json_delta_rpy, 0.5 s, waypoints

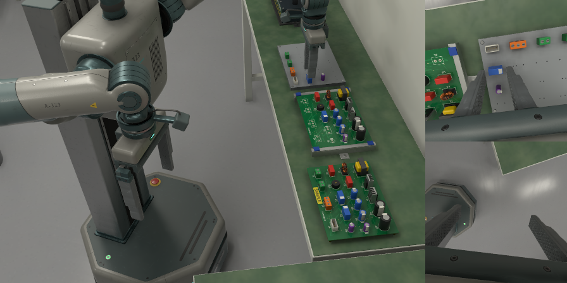R 386 -462 267, 0 0 -100, 0 -100 0, 128. L 530 307 57, 0 0 -100, -45 89 0, 39. Base. Camera 805 -1031 1039, -32 65 -69, 93 37 -7

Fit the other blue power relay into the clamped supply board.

{"right": {"position": {"x": 0.1, "y": 0.0, "z": -0.1}, "rotation": {"roll": 0.0, "pitch": -0.1, "yaw": 0.0}}, "left": {"position": {"x": 0.3, "y": -0.5, "z": -27.5}, "rotation": {"roll": 0.0, "pitch": 0.1, "yaw": 0.0}}, "base": {"forward": -0.1, "left": 0.0, "turn_left": 0.0}}
